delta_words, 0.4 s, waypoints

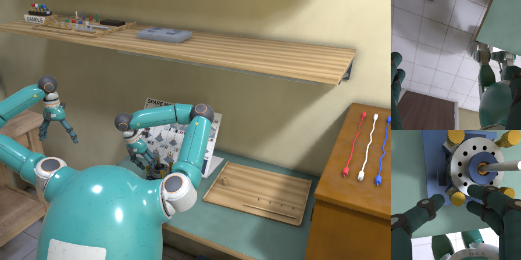R -204 835 1269, 30 95 11, 87 -22 -44, 27, tips 0 -23 146, 12 22 146, -12 21 146. L -565 720 1312, 0 100 0, 98 0 -22, 126, tips 0 75 145, 12 -74 147, -12 -74 147. Camera 1815, 0 46 89, 100 0 0

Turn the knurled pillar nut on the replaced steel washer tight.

R left 1 down 1 near 2 tipnear 15 ccw 50 tipright 6t500499500i500500500m500500500 L right 0
